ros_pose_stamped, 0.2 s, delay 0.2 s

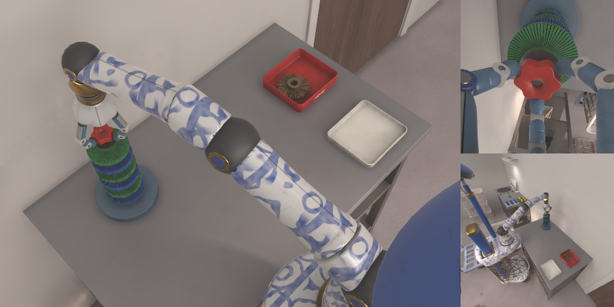R 703 124 289, 12 3 -99, -91 40 -10, 46, tips 0 -31 146, 28 16 147, -26 15 146. Base. Camera -2 368 1232, 41 -36 -84, -70 -71 -3
pose: {position: {x: 0.7032, y: 0.1237, z: 0.2887}, orientation: {x: -0.547, y: 0.835, z: -0.024, w: 0.059}}
gripper: {position: 0.0459}
thumb: {thumb_x: 0.0000, thumb_y: -0.0305, thumb_z: 0.1464}
index: {index_x: 0.0277, index_y: 0.0160, index_z: 0.1467}
middle: {middle_x: -0.0263, middle_y: 0.0150, middle_z: 0.1464}
base: {forward: 0.0000, left: 0.0000, turn_left: 0.000}

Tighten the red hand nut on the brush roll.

pose: {position: {x: 0.7029, y: 0.1236, z: 0.2893}, orientation: {x: -0.358, y: 0.931, z: -0.010, w: 0.063}}
gripper: {position: 0.0291}
thumb: {thumb_x: 0.0000, thumb_y: -0.0105, thumb_z: 0.1394}
index: {index_x: 0.0047, index_y: 0.0020, index_z: 0.1357}
middle: {middle_x: -0.0053, middle_y: 0.0030, middle_z: 0.1364}
base: {forward: 0.0000, left: 0.0001, turn_left: 0.000}
